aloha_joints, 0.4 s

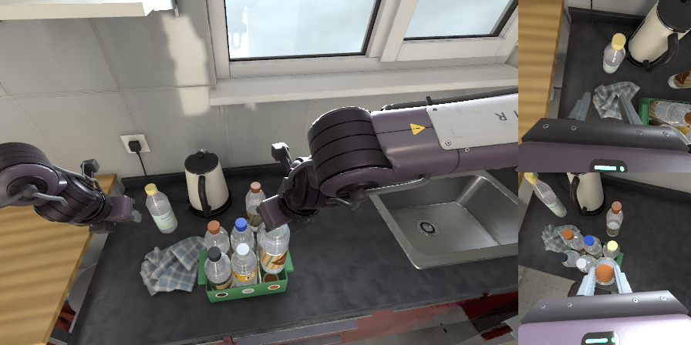R joints 122 32 -108 128 -64 -2 -21, 427 -37 1119, 37 19 -91, 47 -88 1, 31. L joints 118 77 -123 122 -65 -18 -40, 479 341 1041, 42 6 -91, 16 -99 0, 52. Torso joints 815. Base. Head 0 44. Camera 138 1 1530, 72 0 -69, 0 -100 0
[2.059, 1.349, -2.155, 2.121, -1.141, -0.310, -0.706, 0.47, 2.130, 0.555, -1.884, 2.240, -1.118, -0.038, -0.366, 0.28, 0.815, 0.000, 0.000, 0.000, 0.000, 0.760]

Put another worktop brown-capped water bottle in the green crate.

[2.058, 1.351, -2.155, 2.122, -1.141, -0.311, -0.707, 0.47, 2.070, 0.552, -1.923, 2.238, -1.083, -0.118, -0.385, 0.00, 0.815, 0.000, 0.000, 0.000, 0.001, 0.760]
